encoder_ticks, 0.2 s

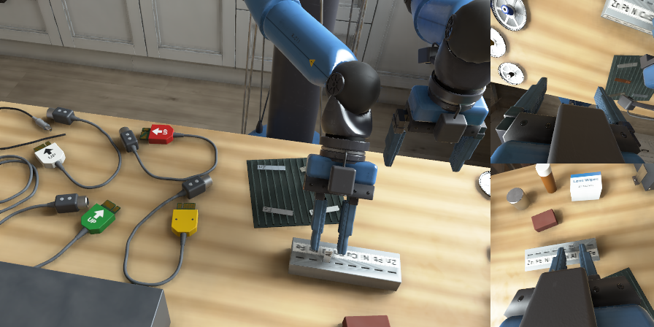R joints -29 25 67 -26 -59 40, 674 16 52, 66 -6 -75, -8 -100 0, 28. L joints -7 19 96 0 -115 7, 534 161 100, 0 0 -100, 0 -100 0, 94. Torso joints 737. Camera 1044 -91 609, -68 -4 -74, -8 100 3
1721,2337,2816,1756,1378,2504,28,1970,2267,3141,2048,736,2126,94,737

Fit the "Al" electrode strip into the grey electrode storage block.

1716,2324,2859,1761,1349,2494,28,1970,2266,3142,2048,736,2126,94,737
